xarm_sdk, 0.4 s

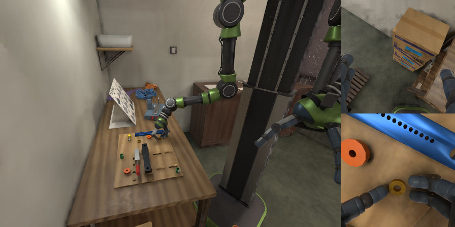R 364 -403 11, 12 0 -99, -99 -2 -12, 27, tips 0 -23 129, 12 22 130, -12 22 130. L 502 240 382, 64 0 -77, 0 -100 0, 126, tips 0 75 145, 12 -74 147, -12 -74 147. Base. Camera 890 239 618, -62 -64 -45, -73 69 2
right.set_servo_cartesian([364.2, -403.2, 10.8, -173.0, -0.2, -89.0])
right.set_gripper_position(184)
right.move_thumb(0.0, -22.6, 129.3)
right.move_index(11.5, 21.6, 130.3)
right.move_middle(-11.5, 22.0, 130.3)
left.set_servo_cartesian([501.7, 240.4, 381.6, -179.8, -39.6, 0.0])
left.set_gripper_position(850)
left.move_thumb(0.0, 75.2, 145.4)
left.move_index(11.5, -74.1, 146.5)
left.move_middle(-11.5, -74.1, 146.5)
base.move(0.0, 0.0, 0.0)

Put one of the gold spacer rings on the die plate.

right.set_servo_cartesian([364.2, -403.3, 10.4, -173.0, -0.2, -89.0])
right.set_gripper_position(82)
right.move_thumb(0.0, -14.2, 129.3)
right.move_index(11.5, 13.4, 130.3)
right.move_middle(-11.5, 13.8, 130.3)
left.set_servo_cartesian([501.7, 240.3, 381.7, -179.8, -39.6, 0.0])
base.move(0.1, -0.1, 0.0)
